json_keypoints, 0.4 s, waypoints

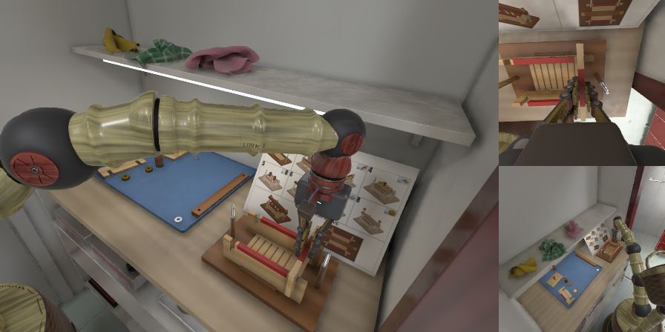R 645 -442 126, -1 -1 -100, 18 -98 1, 11. Base. Camera 278 -572 554, 64 56 -52, 69 -72 6
{"arm": {"points": [646.7, -440.0, 245.9, 642.4, -426.4, 125.8, 647.9, -456.8, 126.1]}, "base": [0.0, 0.0, 0.000]}

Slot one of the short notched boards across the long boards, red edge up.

{"arm": {"points": [646.1, -440.1, 238.1, 642.8, -431.6, 118.0, 646.5, -451.7, 118.2]}}
